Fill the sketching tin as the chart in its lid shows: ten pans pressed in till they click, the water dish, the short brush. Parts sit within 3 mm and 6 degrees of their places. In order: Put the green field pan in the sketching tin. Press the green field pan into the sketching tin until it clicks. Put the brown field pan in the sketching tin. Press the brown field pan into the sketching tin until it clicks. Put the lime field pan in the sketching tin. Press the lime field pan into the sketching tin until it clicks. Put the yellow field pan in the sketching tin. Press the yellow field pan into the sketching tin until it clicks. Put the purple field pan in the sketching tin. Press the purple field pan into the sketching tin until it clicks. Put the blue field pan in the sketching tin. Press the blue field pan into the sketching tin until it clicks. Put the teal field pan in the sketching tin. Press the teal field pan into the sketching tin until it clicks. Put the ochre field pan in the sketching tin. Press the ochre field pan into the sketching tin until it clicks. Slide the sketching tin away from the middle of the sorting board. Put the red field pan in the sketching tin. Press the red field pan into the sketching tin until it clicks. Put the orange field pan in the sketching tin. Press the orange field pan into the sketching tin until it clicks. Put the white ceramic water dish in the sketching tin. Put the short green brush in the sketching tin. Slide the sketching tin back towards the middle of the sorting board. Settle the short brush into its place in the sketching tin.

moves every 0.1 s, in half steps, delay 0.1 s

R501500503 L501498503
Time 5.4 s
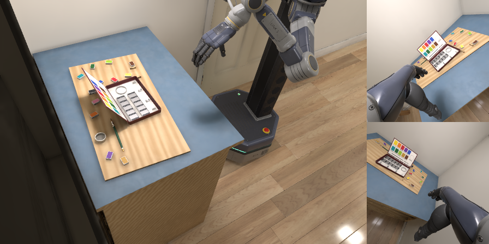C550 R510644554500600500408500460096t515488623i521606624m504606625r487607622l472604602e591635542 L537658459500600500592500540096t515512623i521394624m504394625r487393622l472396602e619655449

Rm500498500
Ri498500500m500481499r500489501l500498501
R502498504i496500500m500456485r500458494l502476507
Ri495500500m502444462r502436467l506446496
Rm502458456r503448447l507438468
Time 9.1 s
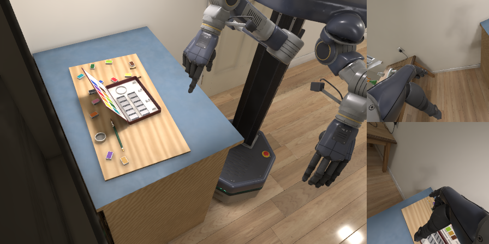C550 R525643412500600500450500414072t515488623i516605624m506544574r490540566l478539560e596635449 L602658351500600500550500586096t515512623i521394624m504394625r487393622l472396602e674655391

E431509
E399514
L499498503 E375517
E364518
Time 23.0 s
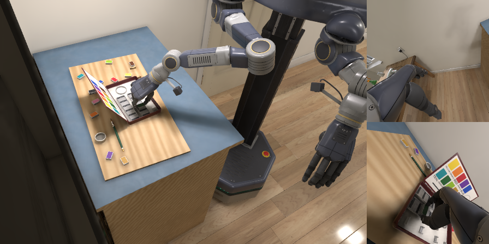C550 R474711444486597522416500446014t515528625i515568626m507545563r489543556l478542551e575639439 L602658350500600500550500586096t515512623i521394624m504394625r487393622l472396602e674655391

R499506504
hold
Rt501512497i501489497
Rt501514496i501487497
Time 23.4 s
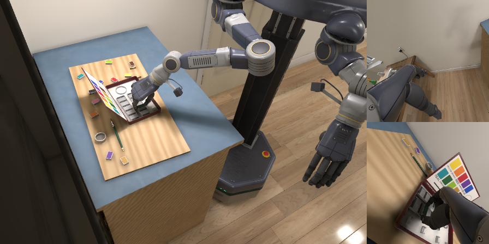C550 R475712444485597522416500446014t516528624i515568626m507545563r489543556l478542551e575640439 L602658350500600500550500586096t515512623i521394624m504394625r487393622l472396602e674655391

Rt501516495i502485496
Rt502518494i503483495
Rt501514496i502486496
Rt500505499i500495499
R499498504t500499500i500501500
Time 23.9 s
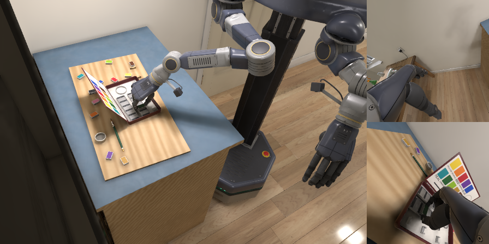C550 R475712444486597522416500446013t515528624i515568625m507545563r489543556l478542551e575640439 L602658350500600500550500586096t515512623i521394624m504394625r487393622l472396602e674655391

R499494504t500498500i500502500
R499490504t500497500i500503500
R499482504t500496500i500504500
R501476504t500495500i500504500m500499505r500498504l501498504
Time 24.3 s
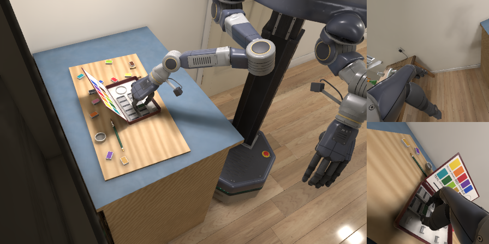C550 R475711444486597522416500446017t515526624i515570625m507545563r489543556l478542551e575640439 L602658350500600500550500586096t515512623i521394624m504394625r487393622l472396602e674655391

R508482508501502496500i501502500m500499506l500499503
R518492512504502493500m500500506r500498507l501498506
R521498515504502493500i500499500m500500506r500500504l500499503e503482503
R519502515504502493500m500500505r500500504l500500503e506482501
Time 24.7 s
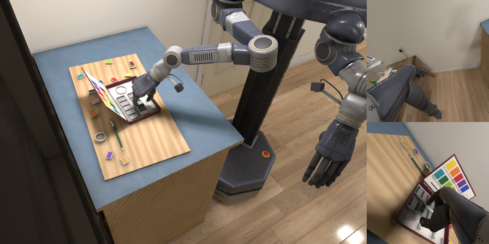C550 R477707446488597523416503446023t515521624i515574626m507544568r490541560l478540554e576636440 L602658350500600500550500586096t515512623i521394624m504394625r487393622l472396602e674655391

R512508509m500499504l500500502
R503512505m500500502r500500502
R500516502r500500502
R500518502m500500501l501500501
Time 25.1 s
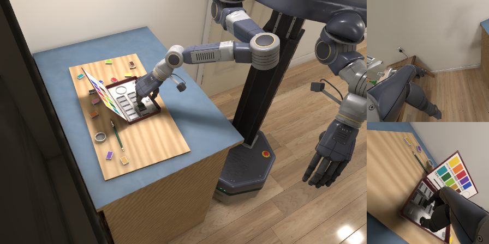C550 R480708447491596525415506447022t515521624i515573625m507543573r490541564l478540558e577634440 L602658350500600500550500586096t515512623i521394624m504394625r487393622l472396602e674655391

R501526504r500499501
R501530504i501502501
R503522505i501503501l500499501
R504510507i501504501
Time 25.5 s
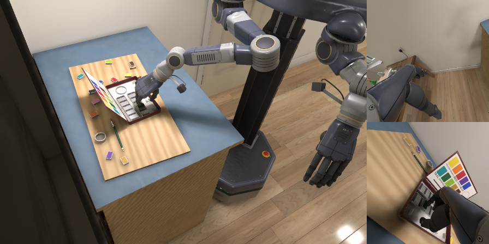C550 R479709447489596524415503447021t515521624i514570624m507543574r490540566l479540559e577637440 L603658351500600500550500586096t515512623i521394624m504394625r487393622l472396602e674655391

R503500505i501504501
R501490504i501504501e496478499
R501488504i501503501
Ri500500501
